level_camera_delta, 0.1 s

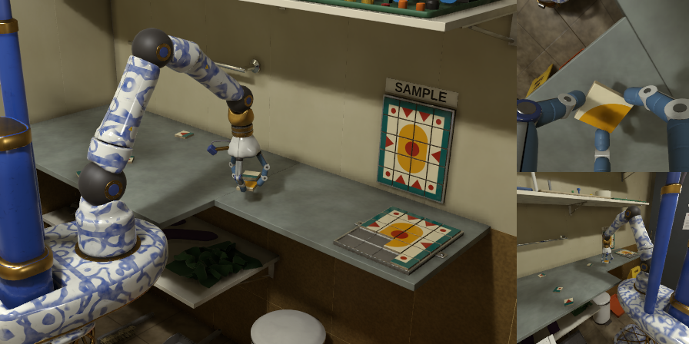R -28 781 1752, 8 100 0, 34 -3 94, 50, tips 0 -30 146, 31 17 146, -31 17 146. Base. Camera 838, 0 39 92, 100 -1 0

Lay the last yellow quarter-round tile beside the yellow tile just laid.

R556500463500509498485t500504499i489497497m511497497
